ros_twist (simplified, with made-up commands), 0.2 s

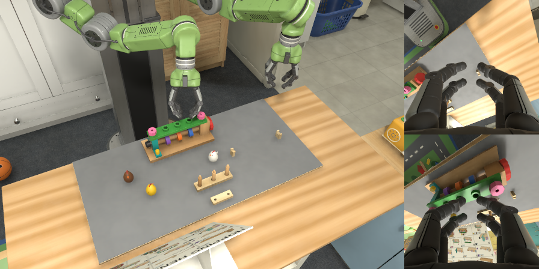R 450 31 143, 35 -16 -92, 42 91 0, 19, tips 18 -18 147, 18 17 147, -18 18 146, -18 -17 147. L 488 358 195, 0 0 -100, 57 82 0, 19, tips 18 18 146, 18 -17 147, -18 -17 146, -18 18 147. Base. Camera 1131 -249 869, -59 30 -75, 43 90 2

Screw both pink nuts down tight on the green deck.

right_twist: {linear: {x: -0.002, y: -0.057, z: 0.001}, angular: {x: 0.06, y: 0.16, z: 1.08}}
right_gripper: {position: 0.019}
right_thumb: {thumb_x: 0.000, thumb_y: 0.000, thumb_z: 0.000}
right_index: {index_x: 0.000, index_y: 0.000, index_z: 0.000}
right_middle: {middle_x: 0.000, middle_y: 0.000, middle_z: 0.000}
right_ring: {ring_x: 0.000, ring_y: 0.000, ring_z: 0.000}
left_twist: {linear: {x: -0.013, y: -0.080, z: -0.016}, angular: {x: 0.01, y: -0.01, z: 1.05}}
left_gripper: {position: 0.020}
left_thumb: {thumb_x: 0.000, thumb_y: 0.000, thumb_z: 0.000}
left_index: {index_x: 0.000, index_y: 0.000, index_z: 0.000}
left_middle: {middle_x: 0.000, middle_y: 0.000, middle_z: 0.000}
left_ring: {ring_x: 0.000, ring_y: 0.000, ring_z: 0.000}
cmd_vel: {linear: {x: 0.000, y: 0.000}, angular: {z: 0.00}}
